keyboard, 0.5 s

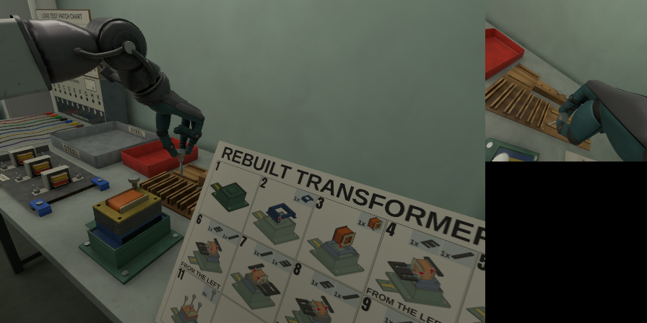R -119 208 490, 1 100 1, 67 -1 74, 13, tips 14 32 121, 24 60 122, 6 62 123, -8 28 64, -17 31 56. Base. Camera 402, 3 42 91, 100 -8 0

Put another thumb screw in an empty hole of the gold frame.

> a34 f12 s63 x13 thumb 1 -1 1
